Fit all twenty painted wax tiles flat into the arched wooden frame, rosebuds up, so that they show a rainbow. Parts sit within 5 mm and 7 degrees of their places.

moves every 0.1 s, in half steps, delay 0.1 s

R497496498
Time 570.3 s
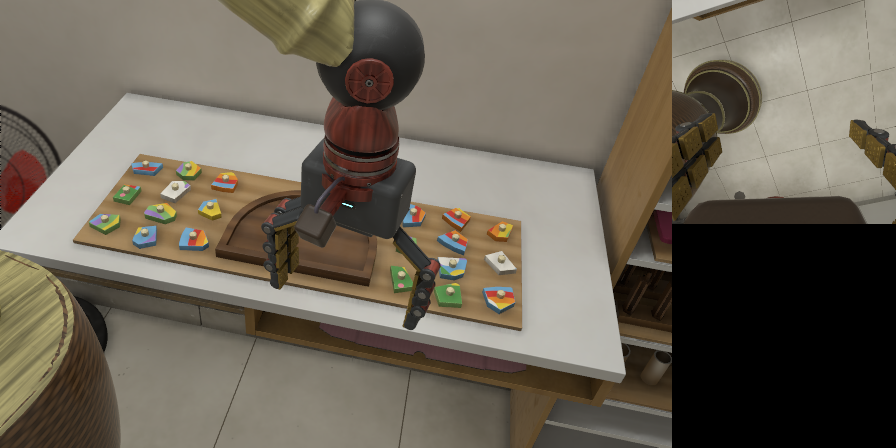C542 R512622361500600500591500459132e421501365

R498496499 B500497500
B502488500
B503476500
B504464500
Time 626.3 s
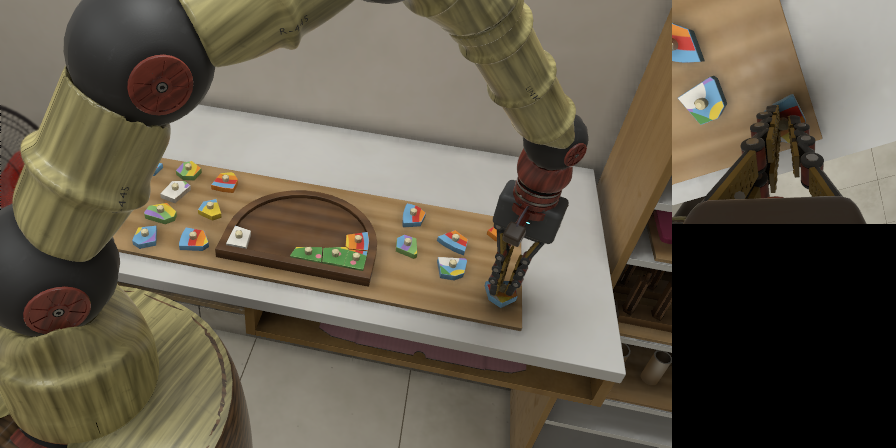C542 R581679426500600500588500452009e512538389

R399458534498472499500
R390480538499470502500
R384494539499470502500
R384496539501470503500
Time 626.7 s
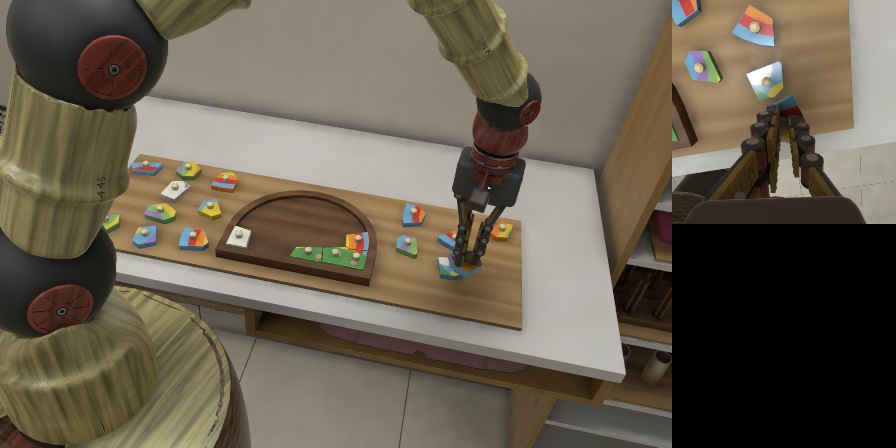C542 R562670433501600500595499470009e499528390

R383496538501470503500
R381498537501470503500
R383496538501470503500
R383498538501470503500
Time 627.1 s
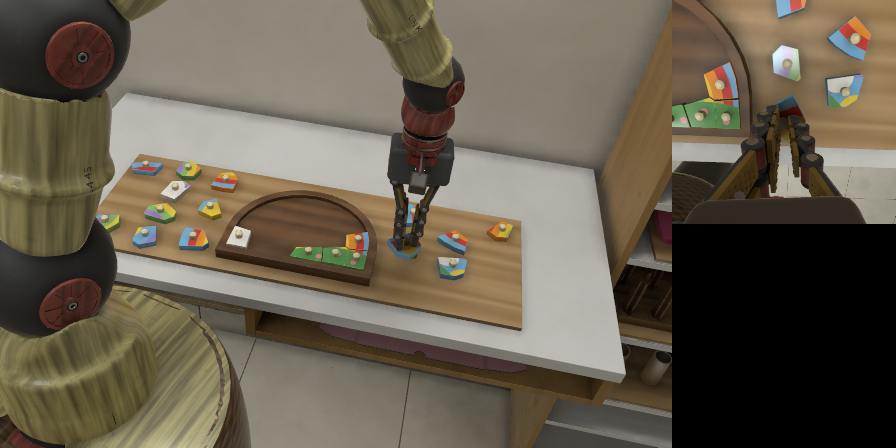C542 R538670441501600500600499491009e486523394

R384498539501470503500
R384496539501468503500
R384496539502468501500
R384498539502470501500
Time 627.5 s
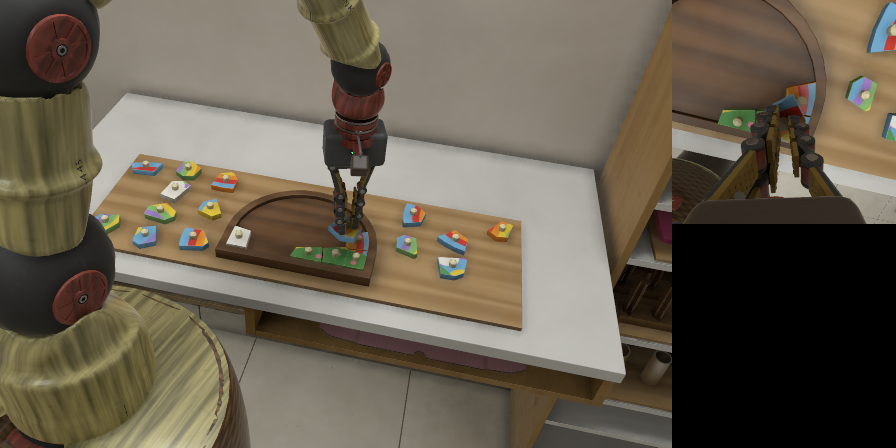C542 R513670450500600499599500513009e474519397

R383500538501470503500
R387502538501470503500
R399510534501470503500
R417514528501470503500
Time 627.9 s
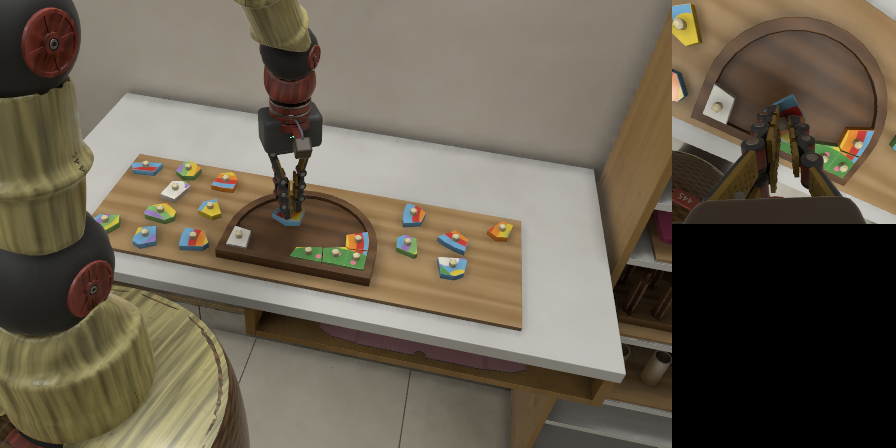C542 R489671458501600500594499535009e462518400

R443518519501472503500
R465518511501474503500
R485512505501484503500
R497502501
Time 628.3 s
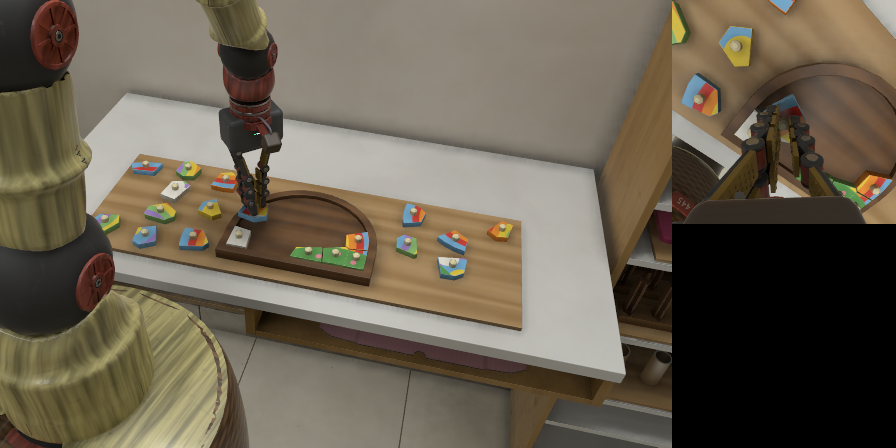C542 R475675463501600499584500554009e457520405

hold
hold
hold
hold
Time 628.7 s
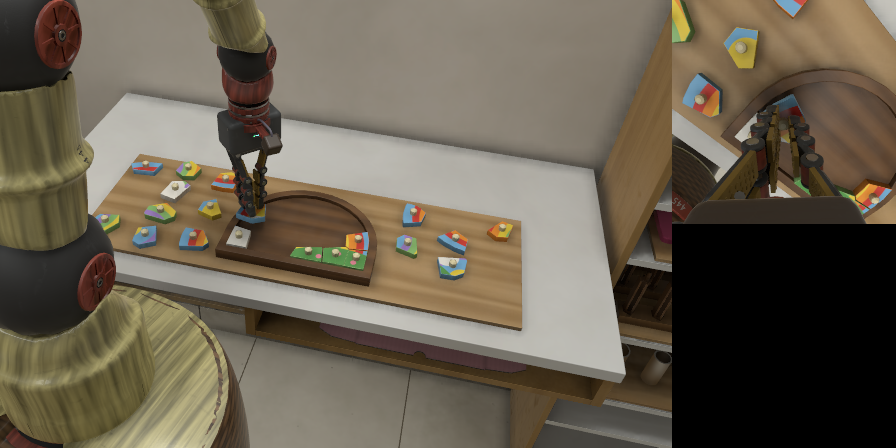C542 R475675463500600500583500556009e457521406

R502498497
hold
hold
R502496497
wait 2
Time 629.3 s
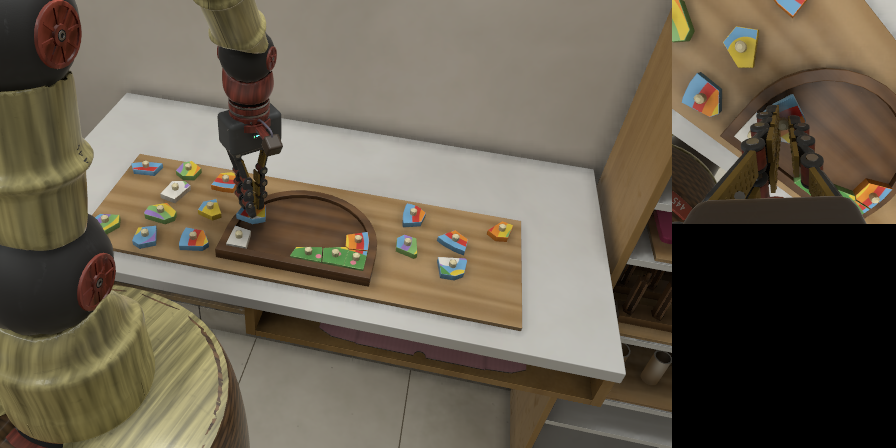C542 R475675463500600500583500556009e457521406

R501500498
R501504498502498501500
R501508498502496501500
R502508497500496500500
R502508497
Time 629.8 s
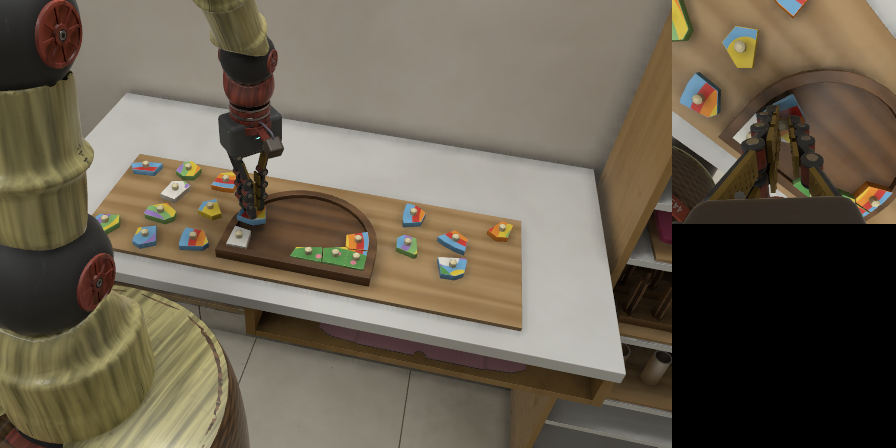C542 R475677463500600500582500557009e457521406

R501508498
R501508498
R501508498
R502508497
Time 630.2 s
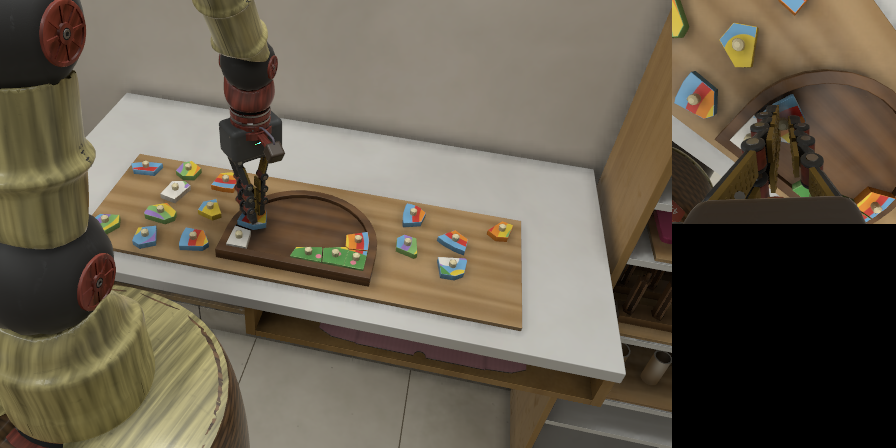C542 R475679463500600499582500557009e458523408

R499508497
R495506497
R492502497500500500510
R495500497500500500509
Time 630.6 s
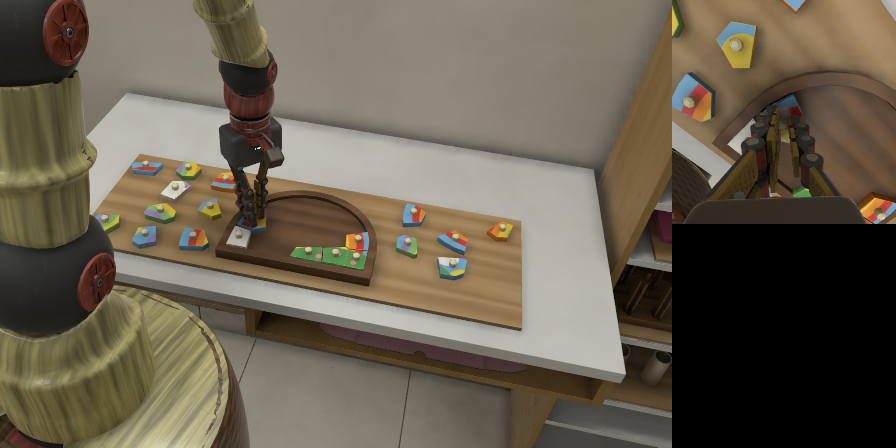C542 R475682463500600500582500557009e458524409

hold
hold
hold
R501496498
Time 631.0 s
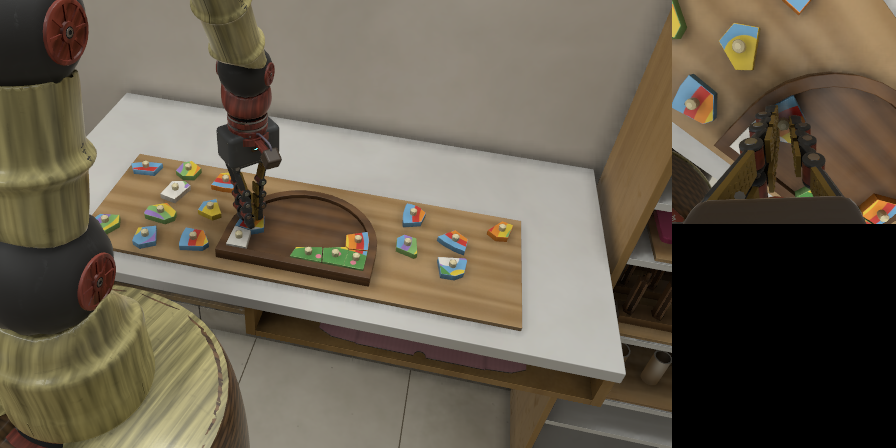C542 R474682463500600500582500557014e458524410

hold
hold
R499494497
R499476497
R496458500502502501509
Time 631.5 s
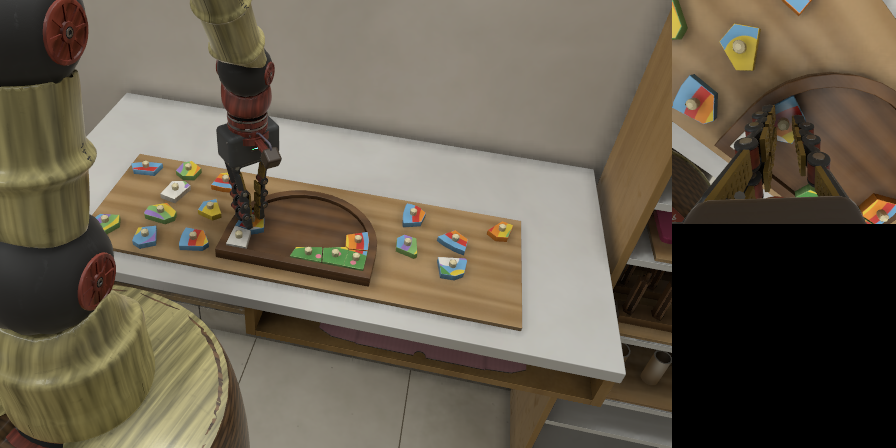C542 R474681463500600499582500557018e458524409

R472454515502516501500
R441464534500532500500
R417478550498544499500
R404490556500550500500
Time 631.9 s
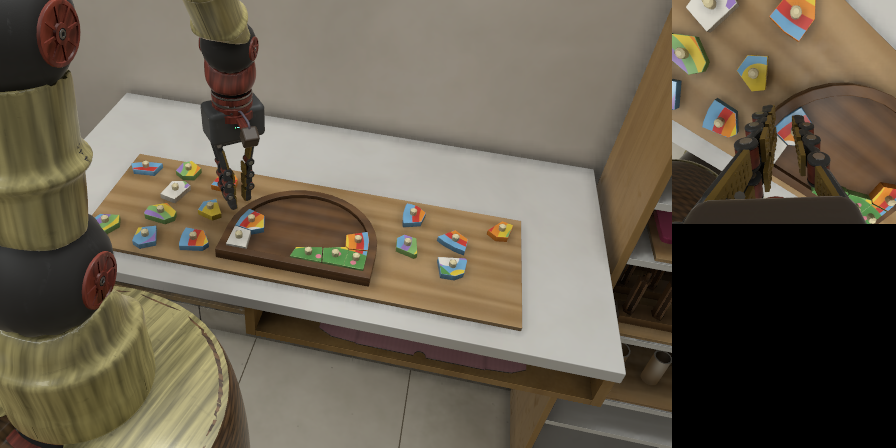C542 R466673468500600500590500544018e453520406

R400498558500550500500
R403502555502550501500
R414510548502552501500
R428518540501552503500
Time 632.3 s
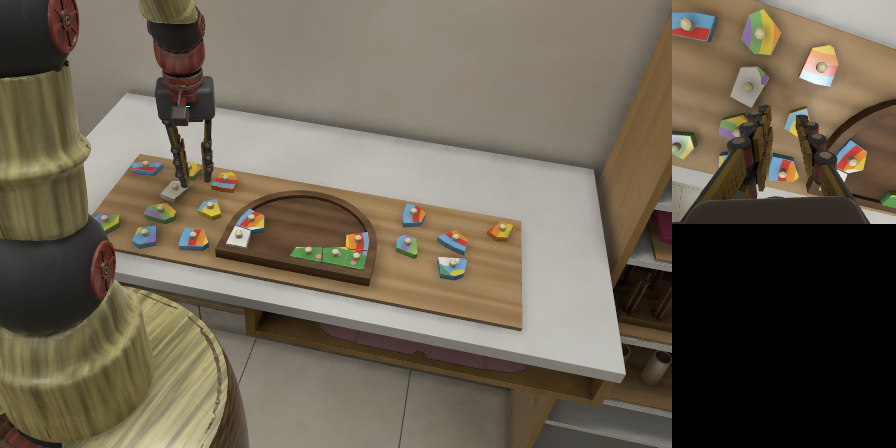C542 R445674481501600500600499508027e443523413

R450522528501542503500
R472522515502530501500
R490512505502516501500
hold
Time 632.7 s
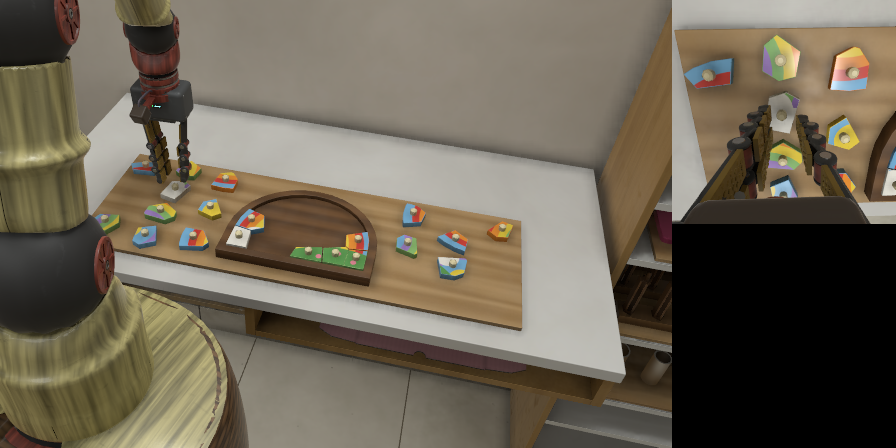C542 R435679486501600499598499481027e437528419

hold
R500498496502500501500
R499498497
hold
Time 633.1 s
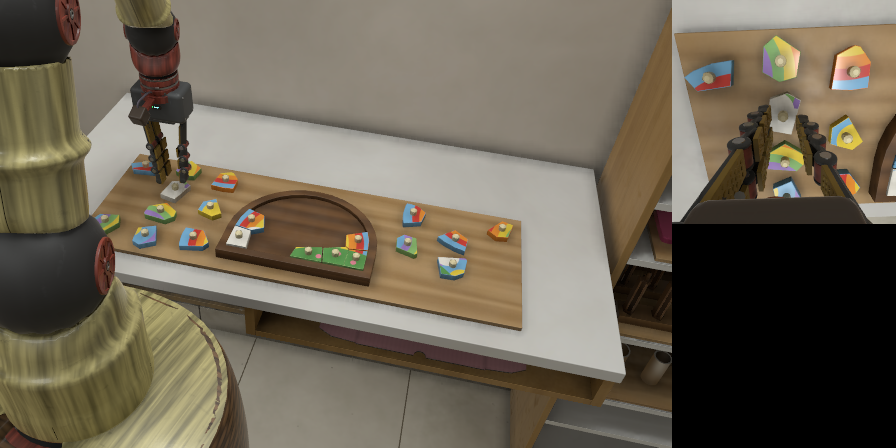C542 R435679486500600500598500480027e437528420

R501500498
R501516498
R501532498500502500473
R501530498
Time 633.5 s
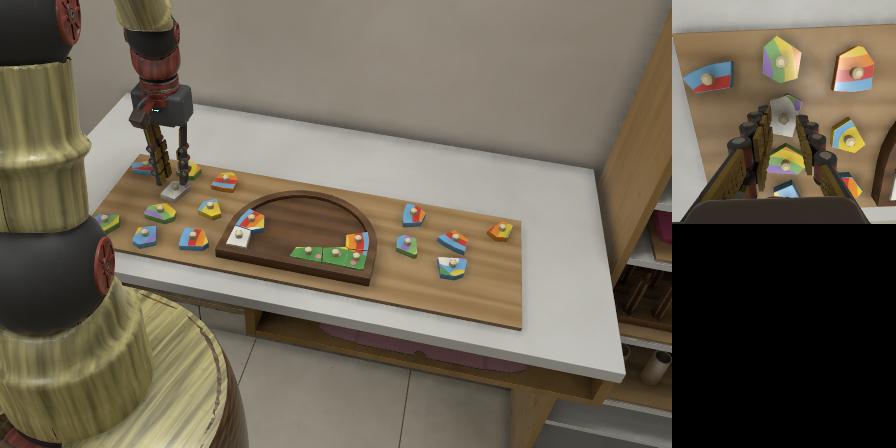C542 R435681486500600500598500480027e437529421

R501514498
R499500497
R500498496
hold
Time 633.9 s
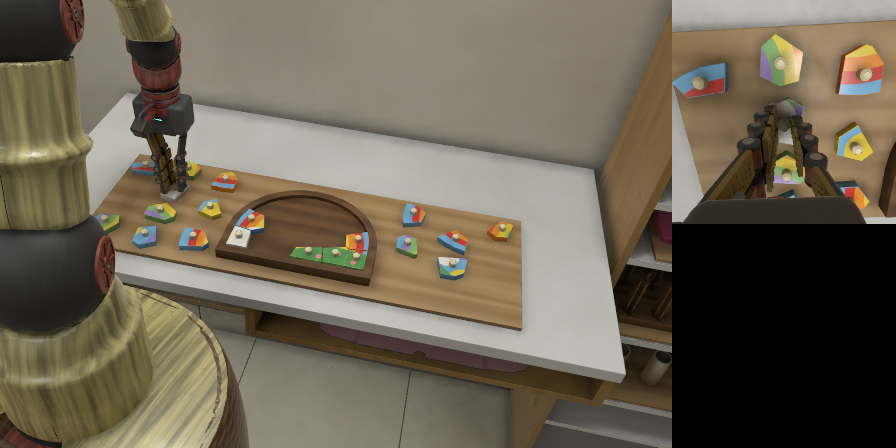C542 R435685486500600500598500479011e437532423

hold
hold
hold
R501468498
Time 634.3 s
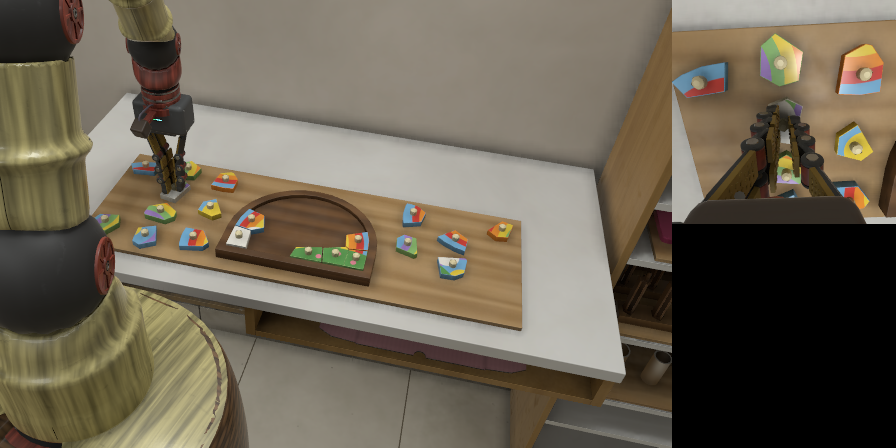C542 R435685486500600500598500479009e437532423

R506440494500498500500
R530426474502494501500
R559436450499492502500
R581456437499490502500
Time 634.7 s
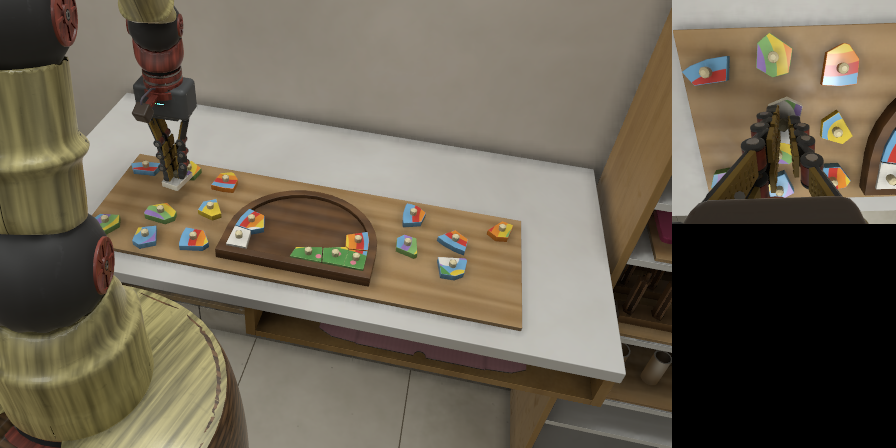C542 R439674483500600501598500482009e438526417

R589480433498490499500
R590496431498490499500
R590498431498490499500
R589500428499490497500
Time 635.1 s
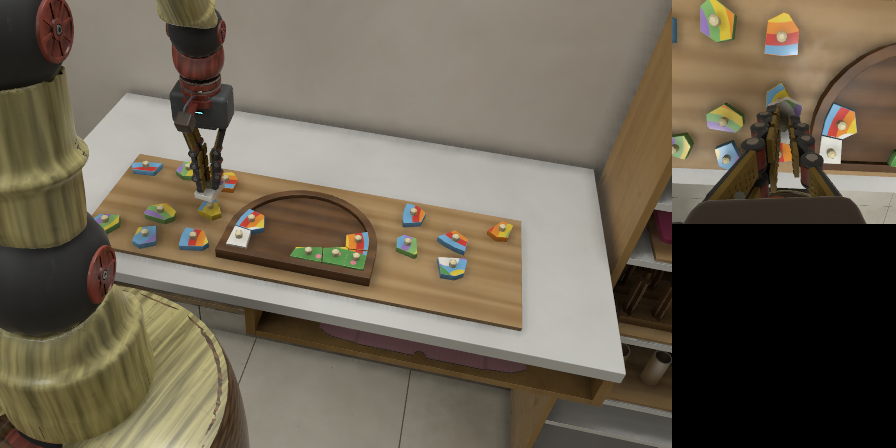C542 R457671469499600501599501489009e447519406

R589502428499490497500
R580508435499490497500
R570514444498490499500
R550518461498490499500
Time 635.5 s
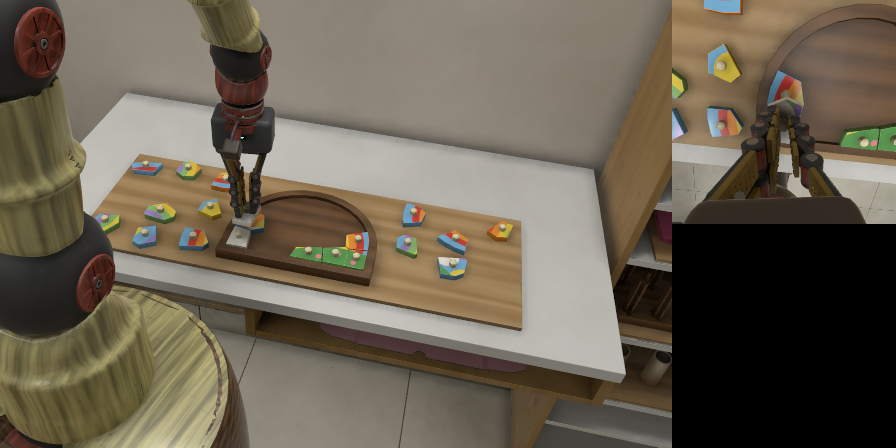C542 R475672455499600501600501496009e455517399

R532518475499490497500
R515512488
hold
hold
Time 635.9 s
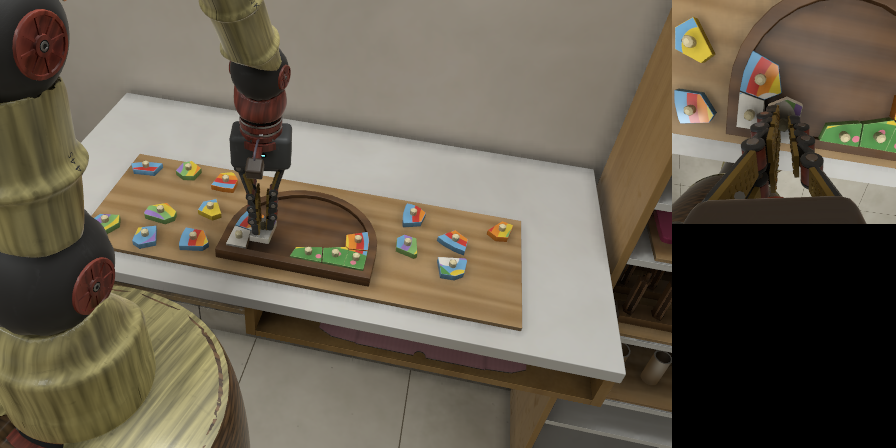C542 R481676451500600500600500501009e459518399

R499496497500498500500
hold
hold
R501498498
R501502498500502500500
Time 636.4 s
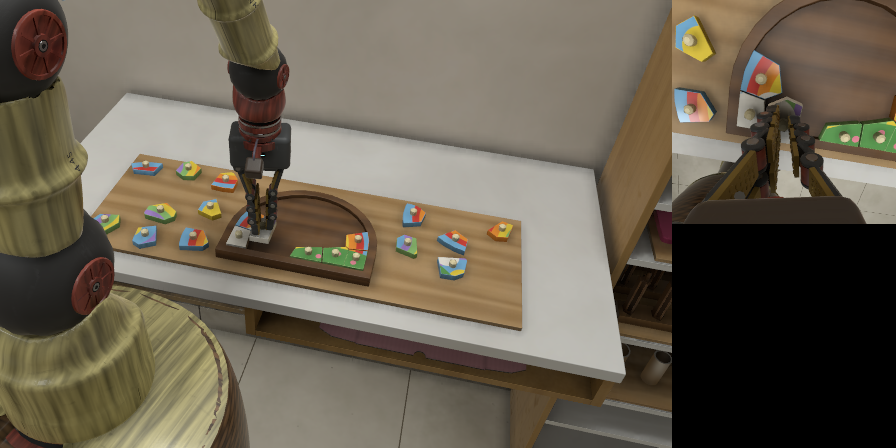C542 R480675451500600500600500502009e459518399

R502506497500504500500
R504508498
R503508499502502501500
R501508498500502500500
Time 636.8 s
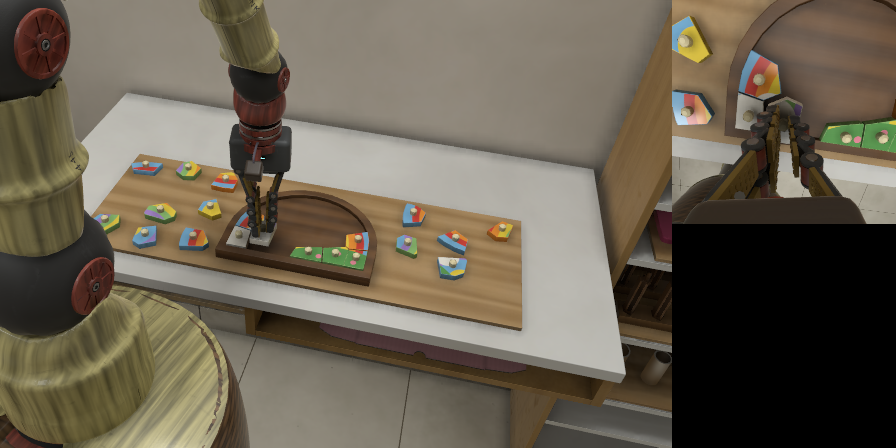C542 R481677451500600500600500501009e460519400

R501510498
R501510498
R499508497
R499508497
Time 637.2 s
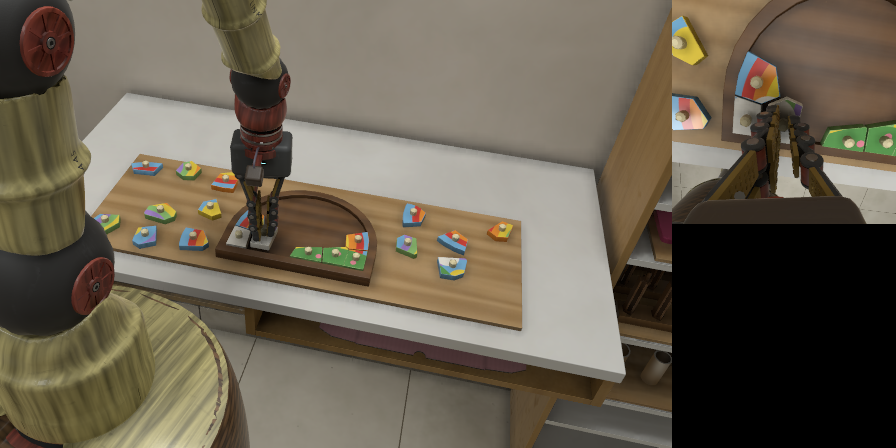C542 R481680451500600500600500500009e461521402

R499508497
R495504497
R490500496
R490500496502500501510
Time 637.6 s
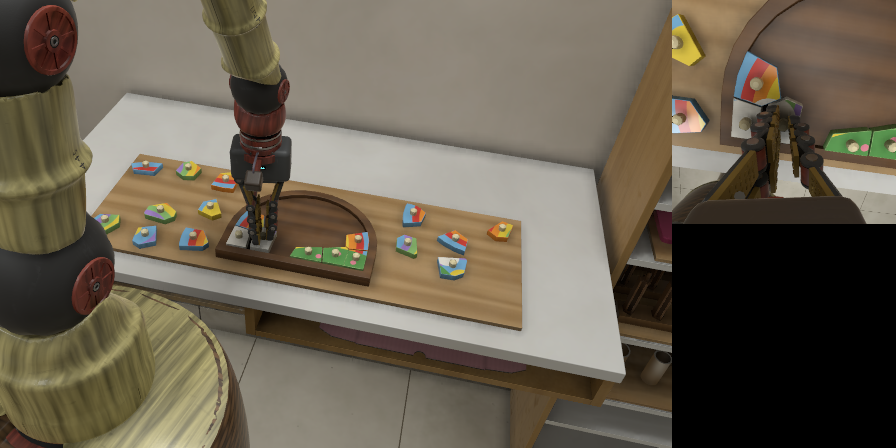C542 R480682451500600500600500500009e461522403

R495498497502500501509
hold
hold
hold
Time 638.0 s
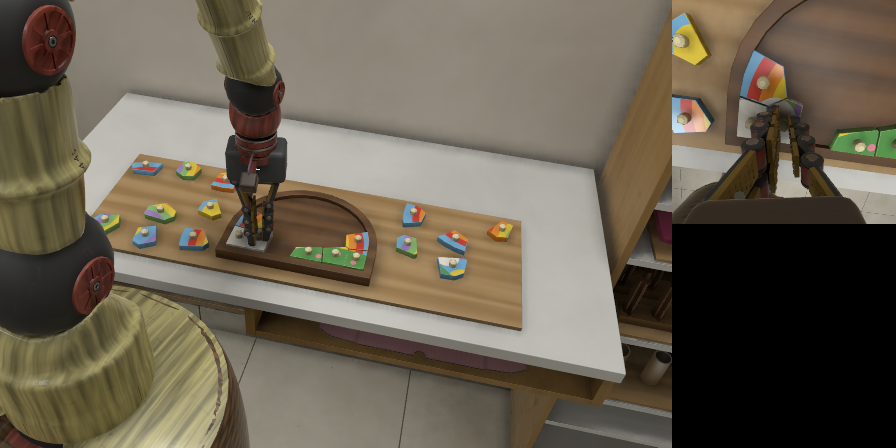C542 R479682451500600500600500500010e460522403

hold
hold
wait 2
R500476496
R507456497500500500509
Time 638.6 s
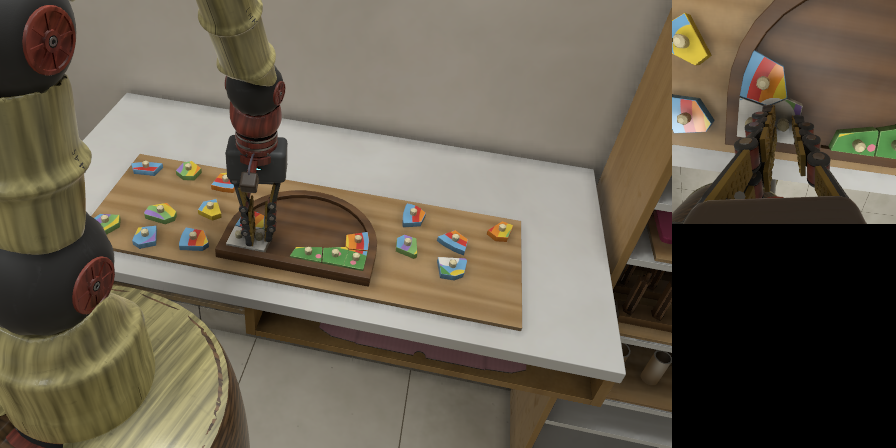C542 R479682451500600500600500500018e460522403

R536452494500504500500
R573464489500508500500
R603478489500510500500
R616490487498510499500
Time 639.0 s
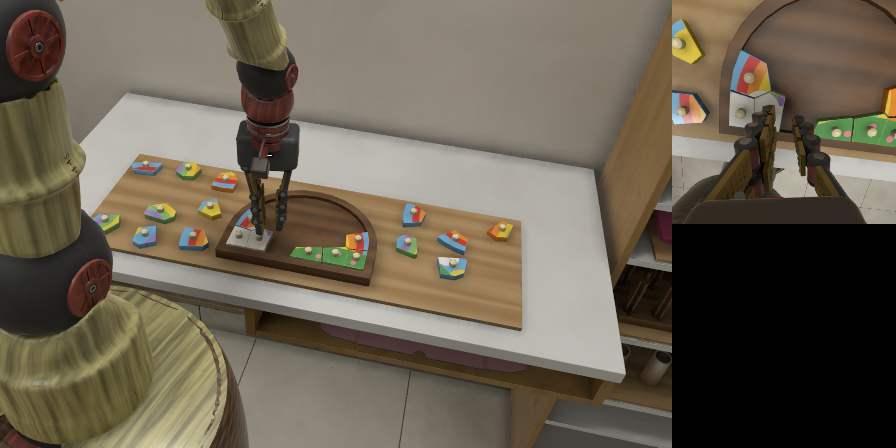C542 R486674450500600501600500497020e462517397

R621498488498510499500
R621498488500510500500
R620498485499508497500
R620498485499508497500
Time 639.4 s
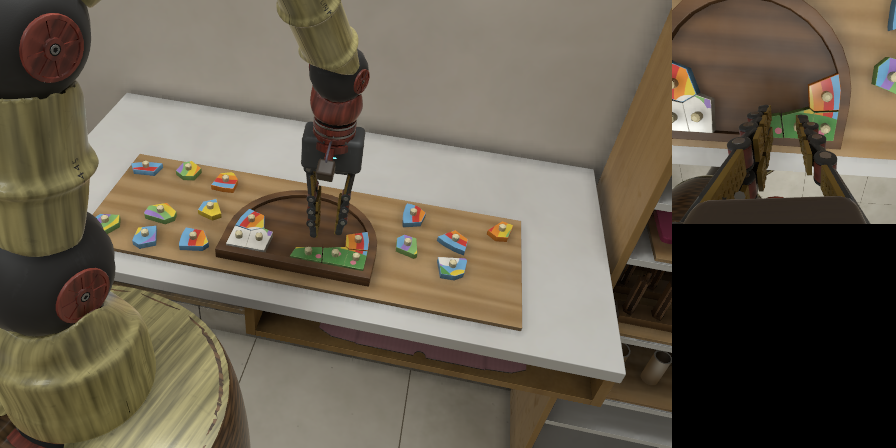C542 R511673448499600500599501490027e474520397

R620498485499510497500
R622498486499510497500
R621502488499510497500
R616506487499510497500
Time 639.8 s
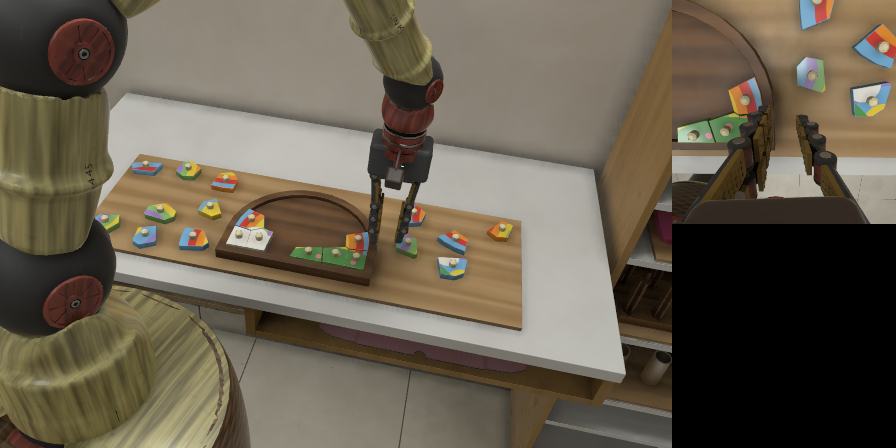C542 R536673445499600500599501483027e487525396

R602514488499508497500
R583518490499508497500
R556522493499510497500
R535520496500510496500
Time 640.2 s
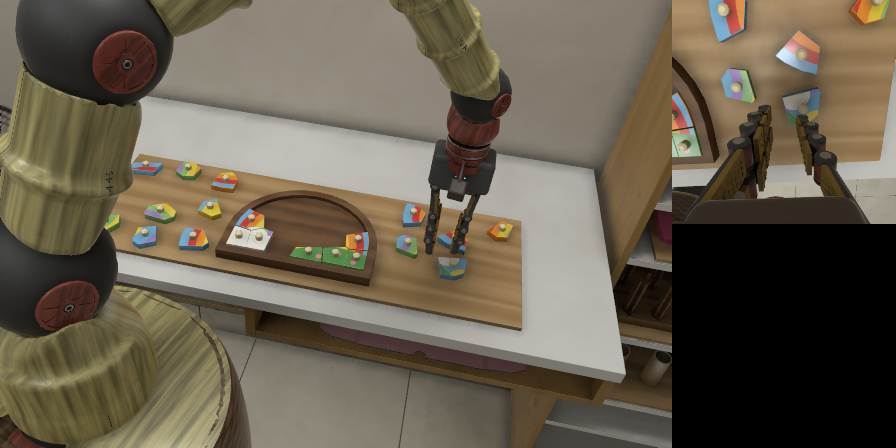C542 R559676443499600500597501477027e500533397

R513512498
hold
hold
R498496499500500500500
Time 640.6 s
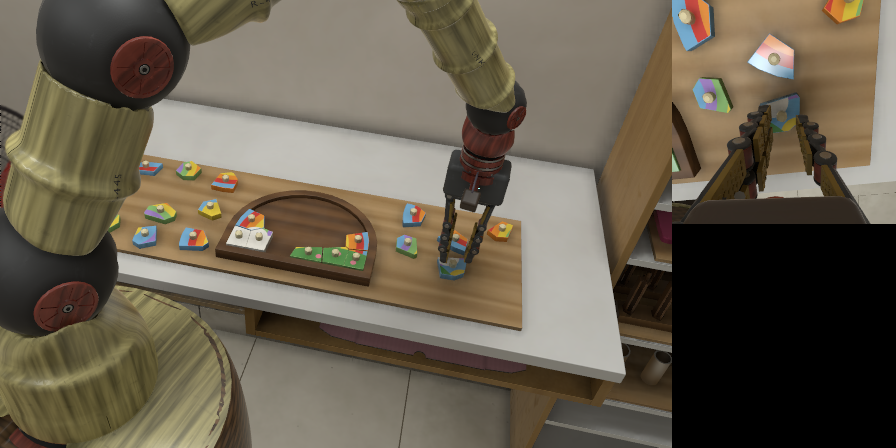C542 R564679442500600500596500472027e503536397

hold
hold
hold
hold
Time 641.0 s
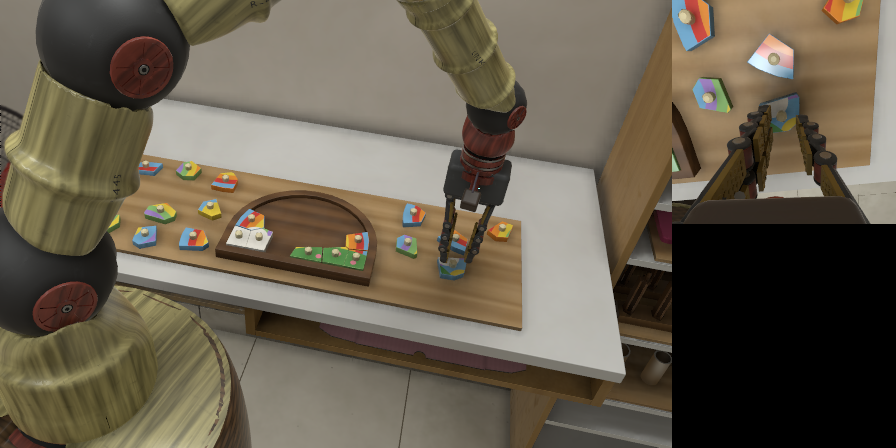C542 R564679442500600500596500472027e503536398

R496496500
R493494500
hold
hold
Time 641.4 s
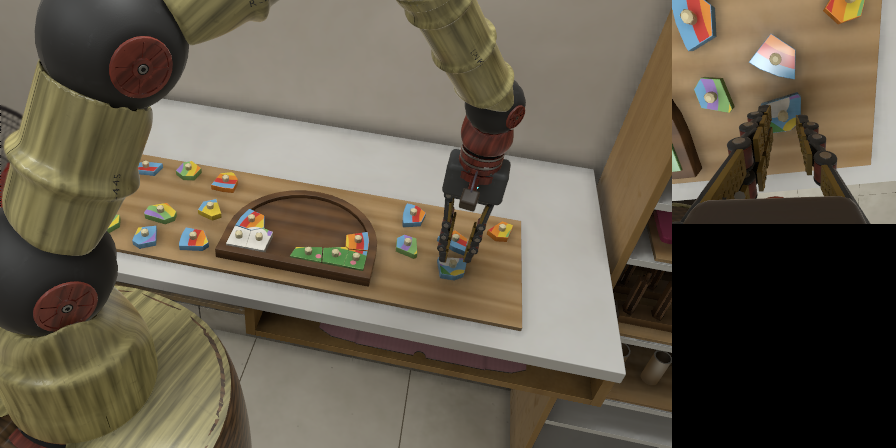C542 R563679442500600500596500472027e503536398

hold
R497516501
R497532501500500500473
R497530501
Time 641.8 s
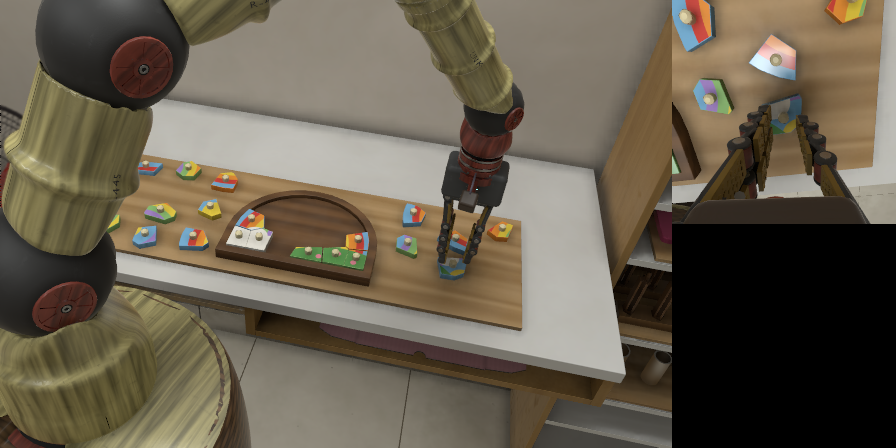C542 R563681442500600500596500472027e503537398

R499514502
hold
R497498498
hold
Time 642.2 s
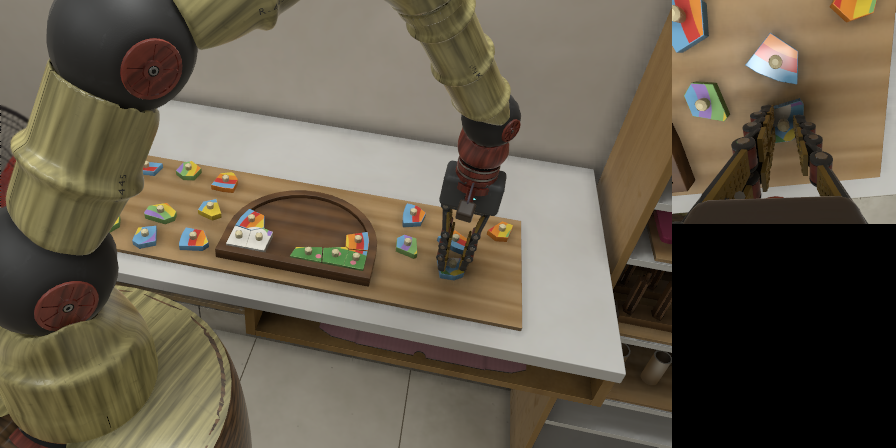C542 R563685443500600500596500472017e505539399

hold
hold
hold
R497468498
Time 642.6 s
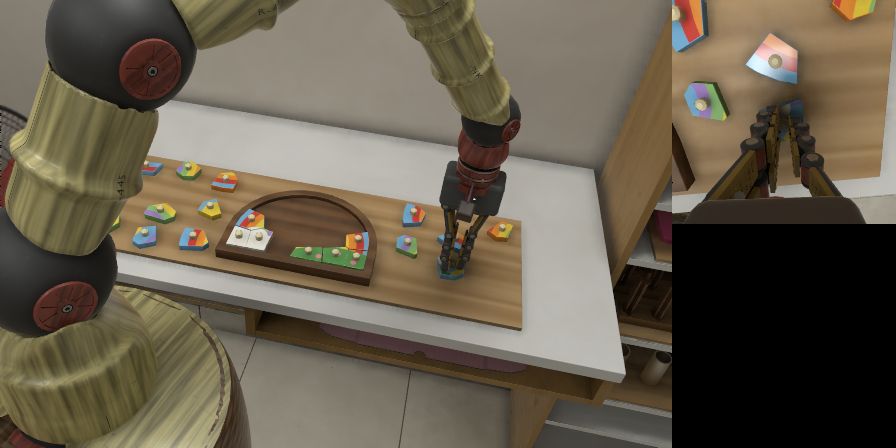C542 R563685443500600500596500472009e505540399

R491440499501498498500
R461424502501484498500
R422436504500466500500
R393458509499452502500
